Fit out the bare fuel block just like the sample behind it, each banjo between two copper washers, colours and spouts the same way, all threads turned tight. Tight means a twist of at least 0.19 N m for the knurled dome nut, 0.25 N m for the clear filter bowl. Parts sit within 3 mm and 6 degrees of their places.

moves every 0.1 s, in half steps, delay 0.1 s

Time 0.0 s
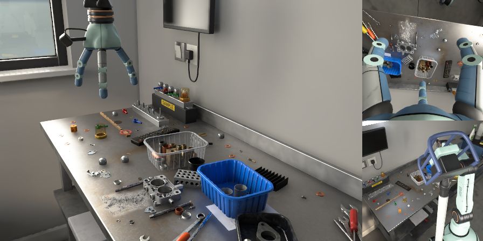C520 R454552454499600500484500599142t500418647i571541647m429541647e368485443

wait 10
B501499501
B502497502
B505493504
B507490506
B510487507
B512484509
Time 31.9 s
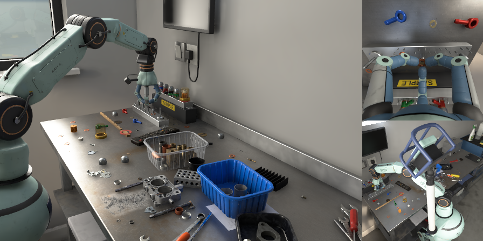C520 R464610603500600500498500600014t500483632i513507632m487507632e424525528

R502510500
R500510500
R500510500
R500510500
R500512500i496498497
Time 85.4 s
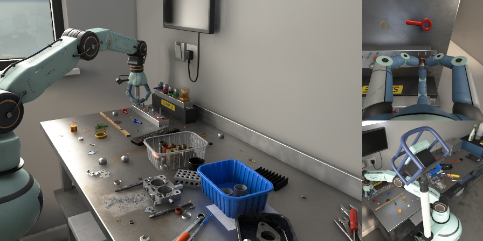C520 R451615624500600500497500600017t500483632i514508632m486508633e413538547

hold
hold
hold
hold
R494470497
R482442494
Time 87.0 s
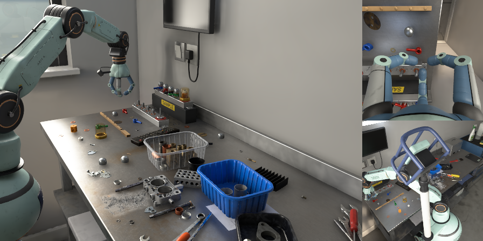C520 R432605619500600500497500600023t500480632i517510632m483510633e403518540

Rt500475515i523513515m477513515
Rt500453516i539523516m461522516
Rt500452508i546526508m455526508
Rt500463500i532519501m468518501
Rt500480497i519511497m481511497
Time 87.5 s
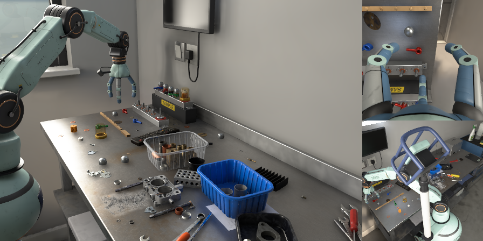C520 R432605619500600500497500600119t500432649i559534650m442533650e404518540

Rt500491498m492505498
hold
R500500500500498500500t500505500i496498499m504498499
R504500498500484500500t500516500i490494500m510494500
R506500497500470500500t500513499i491495499
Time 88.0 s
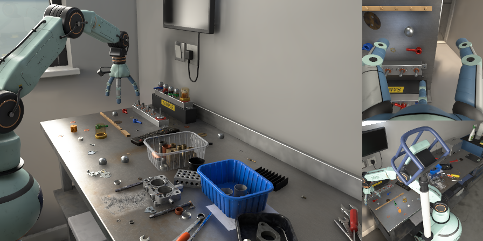C520 R432605619500600500494500600140t500422647i568539647m432539647e404518540

R508500497500466500500t500509499i491495499m509495499
R509502495500466500500t500504499i491495499m509495499
R506506497500464500500t500504500i490494500m509495500
R504508498500464500500t500505500i490494500m510494500
R502508498500466500500t500506500i489494500m511494500
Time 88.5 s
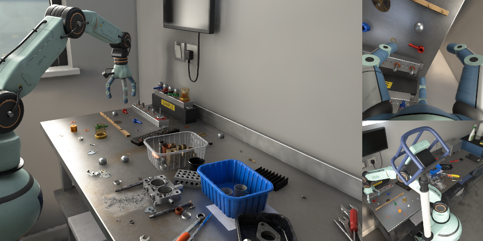C520 R434606618500600500462499592108t500436646i553530647m447531647e405519539

R502508498500466498500t500507500i490494500m510494500
R502510500500464498500t500508500i490494500m510494500
R502510500500464500500t500508500i490494500m510494500
R502510500498464500500t500509500i490494500m510494500
R500510498500466500500t500509500i490494500m511494500
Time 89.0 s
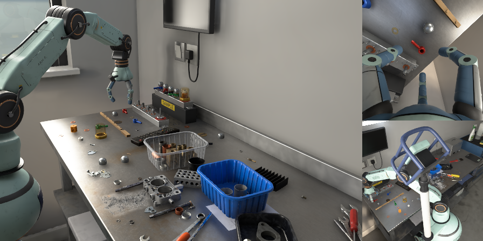C520 R435609617500600500433500575078t500447646i538522647m462522647e405519540

R500510500500466500500t500511500i490494500m511494500
R500508500500464500500t500512500i490494500m511494500
R500510500500464500500t500512500i490494500m510494500
R500510500500466498500t500512500i496498500m505497500
R500510500500466498500t500512500i496498500m504498500
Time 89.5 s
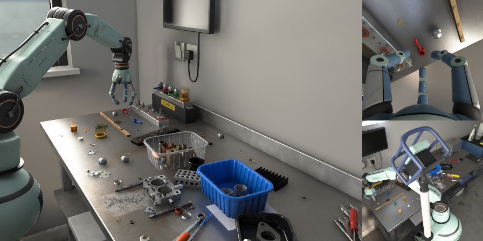C520 R435611617500600500412500548044t500464647i524514647m477513647e405520540

R500510500500466500500t500503500m502499499
R502510498500464500500t500502499i492496498m507496498
R502510500500464500500t500504500i499499500m501500500
R500510500500466500500t500504499i497498499m503498499
R500508500500468500500t500507498i494497497m506496497
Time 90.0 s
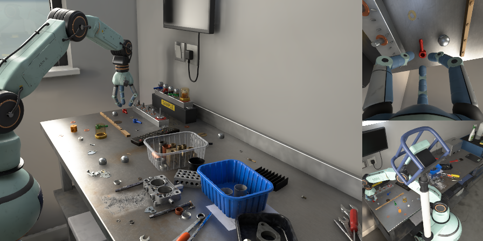C520 R435614617500600500401500516031t500473646i519511646m482511646e406521541

R500504500500480500500t500500501i500501500m499500500
R500502500t500503500i497498499m503498499
Rt500500501i505503502m495503502
hold
Rt500498501i506503502m494504502
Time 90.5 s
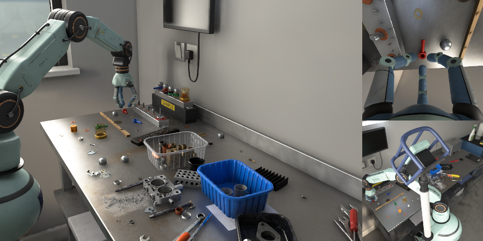C520 R435615617499600500400499504026t500477646i518510645m483510645e406522541

hold
hold
Rt500499500
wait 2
R500518500500506498500t500501500i499499500m501499500
R502534498500510498500t500505500i495497500m505497500
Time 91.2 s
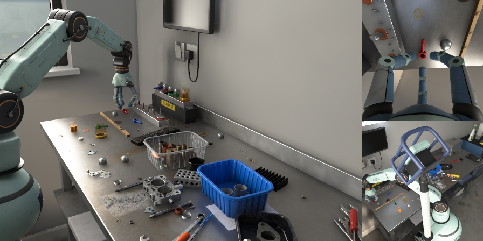C520 R435615617500600500400500504035t500474647i522513647m478513647e406522541

R502526498
R502510500500502500500t500505500i495497500m505497500
Rt500505500i495497500m505497500
Rt500505500i495497500m505497500
Rt500505500i495497500m505497500
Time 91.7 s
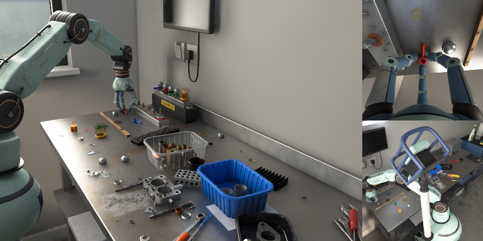C520 R436620617500600500400500509022t500481647i517509647m483510647e406523542

Rt500505500i494497500m505497500
Rt500503499i496498498m504498498
Rt500505497i492495495m508495495
Ri492495494
hold
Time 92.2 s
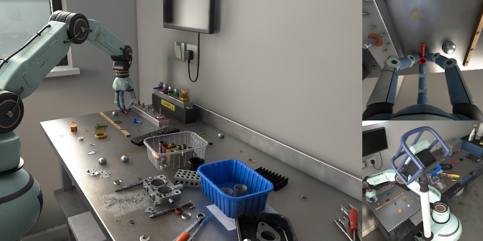C520 R435620617500600500400500509016t500484647i514508648m486508647e406523542

Rt500506497i493497496m507497496
hold
hold
R500470500
R502442498500504500500
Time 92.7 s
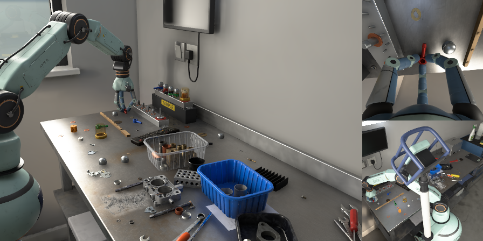C520 R435620617500600500400500509015t500484646i513508646m486508646e406523542

R520432496500524500500
R545438494500546500500
R569462491500562502500
R584486488500566502500i494495497
R576500487500558500500
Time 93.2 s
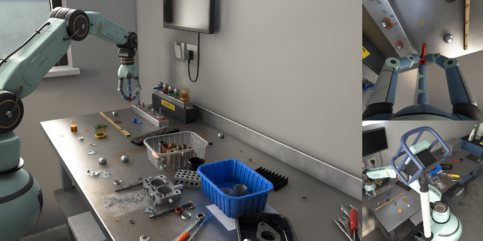C520 R444605616500600500408500539015t500484646i513508646m486508646e409521539

R559502490500546500500
R533502495500524500500
hold
R500500500
R500500500500500498500
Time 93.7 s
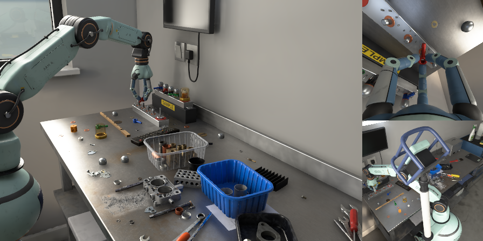C520 R457605614500600500426500567015t500484646i514507646m486508646e415527539

R500500500
hold
R500500500500498500500
R502504498500490500500
R504506498500484500500
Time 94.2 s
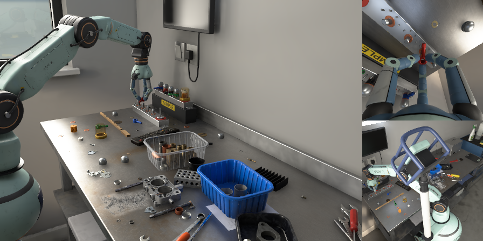C520 R457605614501600500426500567015t500484646i514507646m486508646e415526539

R504506498500490500500
R502502500500496500500
R500500500
hold
hold
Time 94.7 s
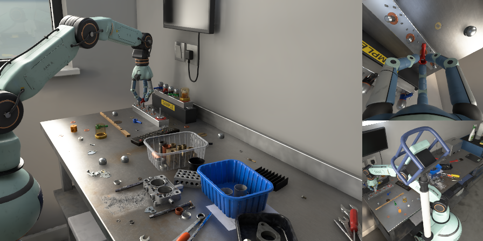C520 R458606613500600500421500561015t500484646i514507646m486508646e415527539

R500504500
R500508500
R500510500
R500510500
R500510500
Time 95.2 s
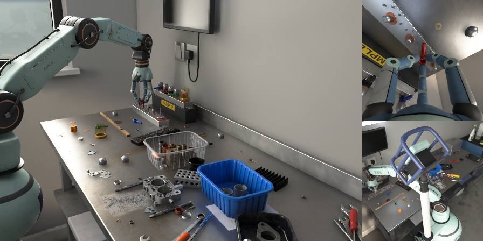C520 R458608613500600500421500561015t500484646i514507646m486508646e415527539

R500510500
R500510500i493497497
R500514500t500501500m505497498
R502500500
hold
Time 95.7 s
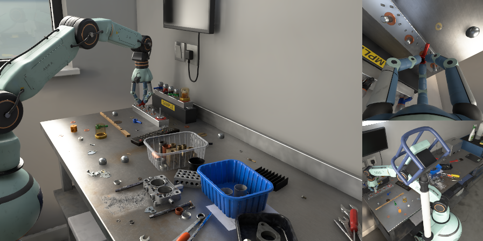C520 R458609613501600500421500561011t500488644i512507646m488507645e415527540

hold
hold
hold
hold
R502494498
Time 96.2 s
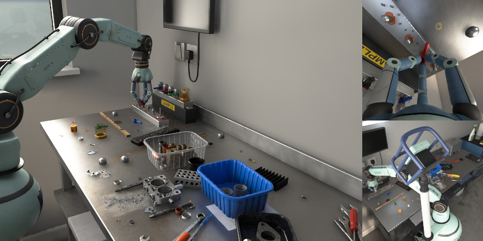C520 R458608613500600500421500561010t500488644i512507646m488507646e415527540

R500486498
hold
R500496500t500501500m504498499
hold
Rt500497502i504502503m496503503
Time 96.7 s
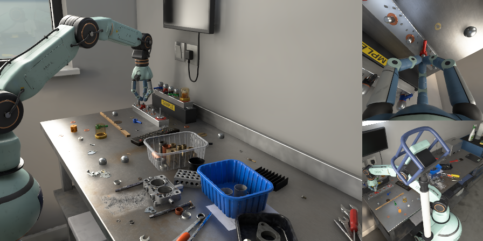C520 R458607613500600500421500561002t500489644i507504644m492504644e415527539

Rt500501502i501501503m500500503
hold
Rt500504501i497499501m503498501
Rt500500501i501500500m501500500
R495492491500520500500t500486500i513507500m487508500
R486480481500546500500i513507500
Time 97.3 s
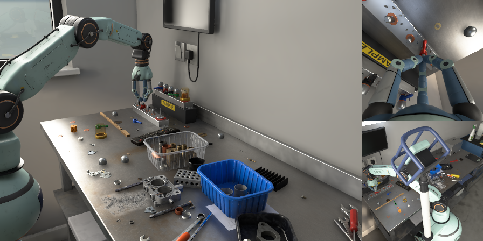C520 R458606613500600500422500562003t500490647i508505647m492504647e415527539

R477478472500566500500
R469486465500580502500
R468494461500584502500
R470496461500586502500
R468496461500588500500
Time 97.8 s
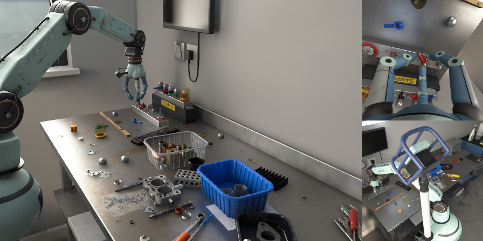C520 R451603604500600500480500598031t500476647i521512647m479512647e411515532

R468498461500586500500
R468500461500586502500
R470500461500586502500
R470500461500586502500
R470498461500586502500
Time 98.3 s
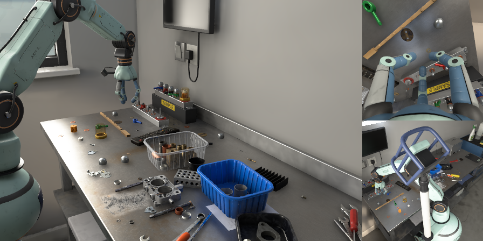C520 R442602593501600500558500581032t500476647i521512647m479512647e406504524

R470498461500586502500
R470500461500586502500
R468502461500586502500
R468502461500586500500
R468502461500586500500
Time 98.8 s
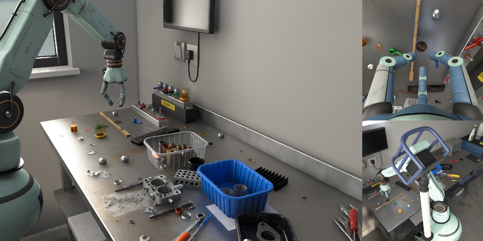C520 R433602582500600500599500512032t500476647i521512647m479512647e402497515

R470502461500584502500
R470506461500586502500
R470508461500588502500
R470512461500586502500
R469516463500586500500
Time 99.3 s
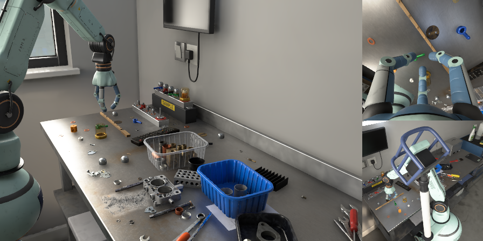C520 R425604571500600500577501436032t500476647i521512647m479512647e397491507

R471524465500588500500
R475530469500588502500
R482538478500582502500
R489542487500574502500
R495530493500550500500
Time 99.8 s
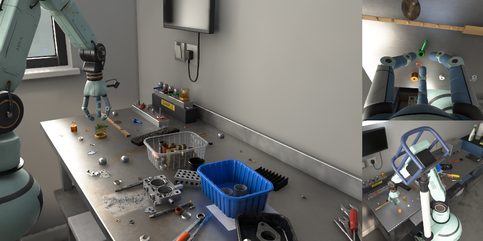C520 R418612563500600500507500400032t500476647i521512647m479512647e395489504

R498514498
R500502500500504500500
hold
hold
R500514504500502500500
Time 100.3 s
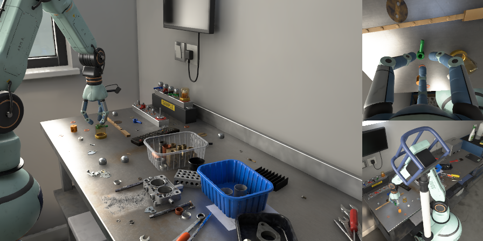C520 R418615563500600500491500400032t500476647i521512647m479512647e396490506

R497532510500508500500t500502500i498499500m503498500
R497528510t500505500i495497500m505497500
R497512506500502500500
Rt500505500i495497500m505497500
Rt500505500i495497500m505497500
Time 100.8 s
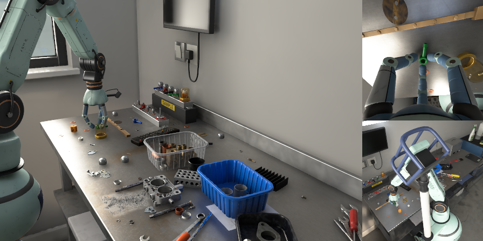C520 R417620564500600500487500401023t500481647i517509647m483510647e397492510

Rt500505500i495497500m505497500
Rt500505500i495497499m506496499
Rt500502498i496498497m505497497
Rt500505497i492496495m509495495
Rm508495495
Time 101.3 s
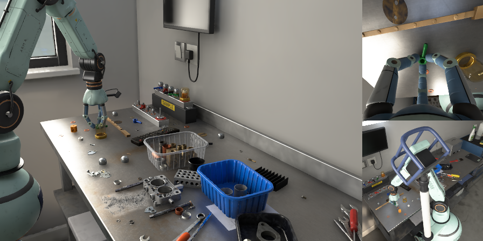C520 R417620564500600500487500401016t500484647i514508647m487508648e397492510

Rm507496496
Ri493496497
hold
hold
R504480500500482500500
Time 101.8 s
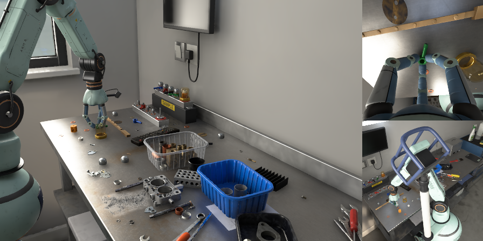C520 R417620564500600500487500401015t500484646i513507646m487507647e397492510

R508452503500454500500
R519438510500434498500
R534440517500420498500
R548454525498414500500
R557466530498412500500
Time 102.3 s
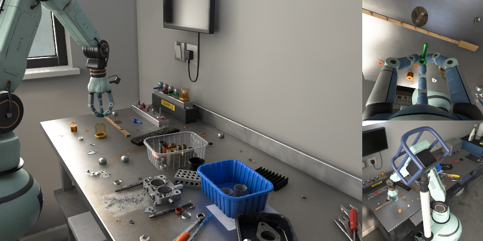C520 R423607567500600500541500409015t500484646i513507647m487507647e396489505

R561478532500414500500
R565486532500414498500
R567492533500414498500
R567496535500412498500
R565500534500412498500
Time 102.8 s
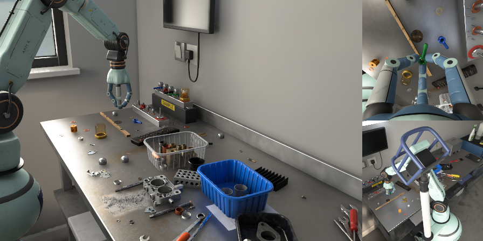C520 R440602576500600500595500468015t500484646i513507647m487507647e402494510

R567500535500412498500
R567500535500412498500
R567502533500414498500
R567502535500412498500
R567502535500412498500
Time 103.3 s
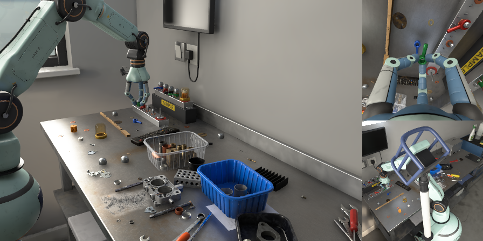C520 R459602586500600500587500549015t500484646i513507647m487507647e411504519

R557510530500424498500
R546518523500438498500
R529516515500460498500
R511508507500484500500i494495497
hold
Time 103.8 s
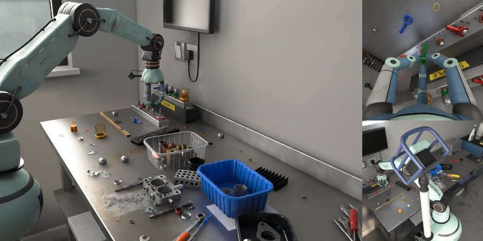C520 R471605592500600500548500588015t500484646i513507647m487507647e420516527

hold
R500498500500500498500
R498502500500494498500
R496508502500488500500
R496510504500488500500
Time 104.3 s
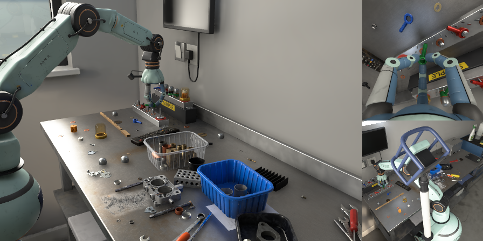C520 R471606592500600500545500589015t500484646i514507647m487508647e420516527

R498510502
R500510500500498500500
R500510500
R500512500
R500512500
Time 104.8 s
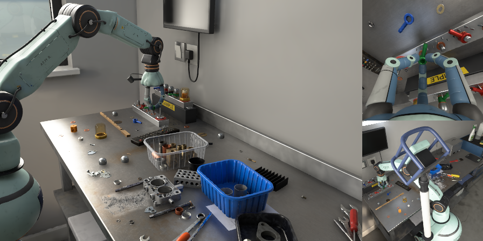C520 R471609592500600500541500591015t500484646i514507647m487508647e420517527

R500510500
R500510500
R500512500
R500512500t500506497i493497497
R500510500t500503499i496498499m503498499
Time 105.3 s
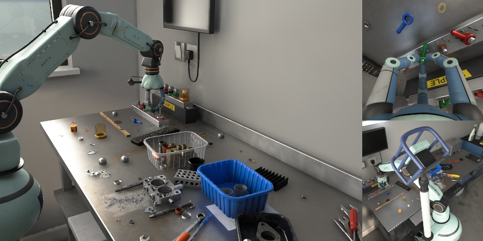C520 R471612592500600500541500591015t500484646i514507647m487508647e420518528

Rt500500501i500499500m501500500
Rt500497500i502501500m498501500
Rt500496500i503501499m497502499
hold
Rm498501500
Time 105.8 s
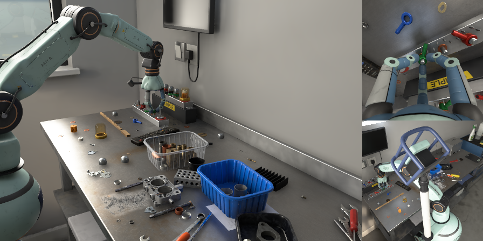C520 R471612592500600500541500591019t500483646i516508647m485509647e421518528

Rt500496501
hold
Rt500495501
Rt500495502
Rt500494502
hold
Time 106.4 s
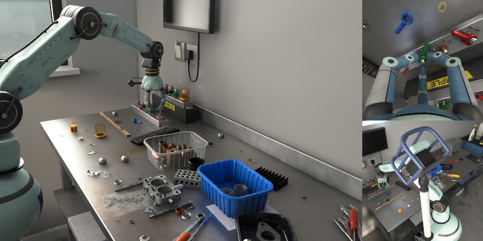C520 R471612592500600500541500591022t500482645i517509646m483510647e421518528

Rt500494502
R498484498500504500500t500488502i504503500m496502499
R500454496500510500500t500487503m496502500
R510440485502528500500t500495501
R526446464500558500500t500503499
R539462448500578502500t500505499
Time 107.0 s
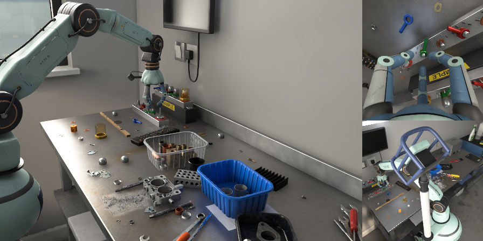C520 R471604591500600500551500586035t500470648i521511646m480512647e420515526

R546474438500586502500t500504499
R549486434500584500500
R549494434500582500500
R549498434500584500500
R549498434500586500500
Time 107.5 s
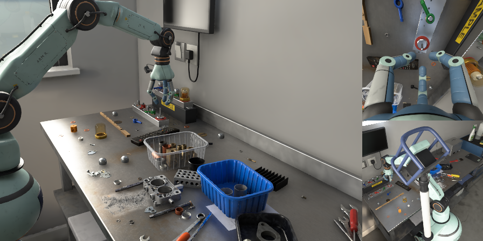C520 R483598574500600500597500525032t500476647i521512646m479512647e423510517

R549498432500584500500
R549500432500584500500
R549502434500584500500
R549500434500584500500
R549500434500582500500
